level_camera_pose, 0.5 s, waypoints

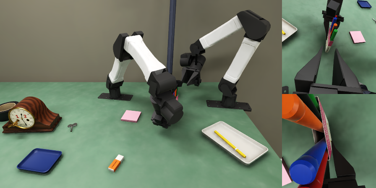R 110 427 625, 24 88 41, 85 2 -52, 11. L 183 320 713, -51 52 -69, -82 -5 57, 28. Camera 464, -2 46 89, 100 5 0
R528607406524588541585502448011 L546580428449552431418495557028

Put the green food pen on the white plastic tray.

R529605407524589540581504442009 L545579428
